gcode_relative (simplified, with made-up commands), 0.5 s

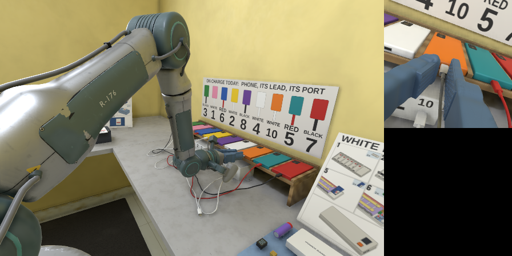R 567 478 113, 93 34 -10, 35 -94 5, 12. Base. Camera 224 -165 426, 21 94 -28, 98 -21 4

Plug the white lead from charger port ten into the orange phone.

G91 G1 X-11.1 Y-9.4 Z17.2 A0.4 B-0.4 C0.0 S28.5
